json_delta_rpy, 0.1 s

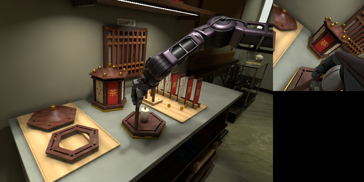R 599 15 160, 3 -4 -100, 86 -51 5, 7, tips 13 29 104, 20 47 105, 4 51 105, -8 36 47, -18 35 43. Base. Camera 321 520 446, 46 -81 -37, -86 -51 6

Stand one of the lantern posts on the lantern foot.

{"arm": {"position": {"x": 0.1, "y": -0.1, "z": -1.4}, "grip": 0.00}}
